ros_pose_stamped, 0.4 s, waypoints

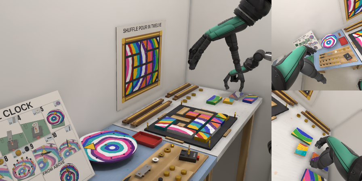R 280 -536 73, 0 1 -100, 94 -35 0, 57, tips 15 11 125, 24 82 125, 6 83 125, -10 40 66, -21 39 59. L 376 309 386, 0 0 -100, -100 0 0, 96, tips 15 12 123, 21 -106 124, 4 -106 125, -13 -107 122, -28 -104 102. Base. Camera 364 1119 574, 26 -91 -32, -96 -28 1
right_pose: {position: {x: 0.2795, y: -0.5359, z: 0.0728}, orientation: {x: -0.820, y: -0.572, z: -0.001, w: 0.003}}
right_gripper: {position: 0.0565}
right_thumb: {thumb_x: 0.0149, thumb_y: 0.0108, thumb_z: 0.1246}
right_index: {index_x: 0.0236, index_y: 0.0822, index_z: 0.1251}
right_middle: {middle_x: 0.0062, middle_y: 0.0825, middle_z: 0.1250}
right_ring: {ring_x: -0.0097, ring_y: 0.0403, ring_z: 0.0662}
right_little: {little_x: -0.0212, little_y: 0.0390, little_z: 0.0594}
left_pose: {position: {x: 0.3764, y: 0.3088, z: 0.3865}, orientation: {x: 0.707, y: -0.707, z: 0.000, w: 0.000}}
left_gripper: {position: 0.0960}
left_thumb: {thumb_x: 0.0150, thumb_y: 0.0120, thumb_z: 0.1231}
left_index: {index_x: 0.0211, index_y: -0.1057, index_z: 0.1242}
left_middle: {middle_x: 0.0040, middle_y: -0.1062, middle_z: 0.1253}
left_ring: {ring_x: -0.0125, ring_y: -0.1069, ring_z: 0.1215}
left_little: {little_x: -0.0282, little_y: -0.1044, little_z: 0.1022}
base: {forward: 0.0000, left: 0.0000, turn_left: 0.000}

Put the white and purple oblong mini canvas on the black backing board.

right_pose: {position: {x: 0.2543, y: -0.6015, z: 0.0372}, orientation: {x: -0.822, y: -0.569, z: -0.001, w: -0.001}}
right_thumb: {thumb_x: 0.0150, thumb_y: 0.0105, thumb_z: 0.1246}
right_index: {index_x: 0.0236, index_y: 0.0824, index_z: 0.1251}
right_middle: {middle_x: 0.0062, middle_y: 0.0827, middle_z: 0.1250}
right_ring: {ring_x: -0.0098, ring_y: 0.0404, ring_z: 0.0655}
right_little: {little_x: -0.0210, little_y: 0.0390, little_z: 0.0594}
left_pose: {position: {x: 0.3764, y: 0.3086, z: 0.3865}, orientation: {x: 0.707, y: -0.707, z: -0.001, w: 0.000}}
